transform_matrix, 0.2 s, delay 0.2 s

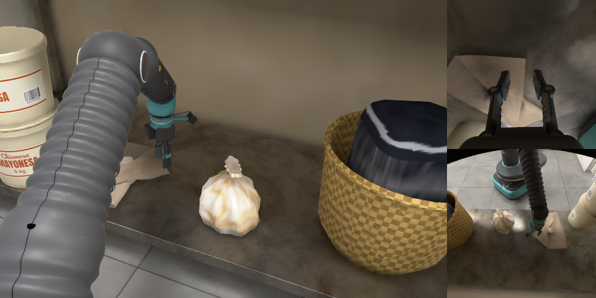R 388 648 212, -1 5 -100, 13 -99 -5, 40. Camera 156 -227 870, 36 74 -57, 91 -41 5
matrix: 0.992 0.130 -0.007 0.388 0.130 -0.990 0.047 0.648 -0.001 -0.047 -0.999 0.212; gripper: 0.040

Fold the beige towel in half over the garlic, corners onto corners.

matrix: 1.000 0.031 0.006 0.391 0.031 -0.999 0.045 0.649 0.007 -0.045 -0.999 0.175
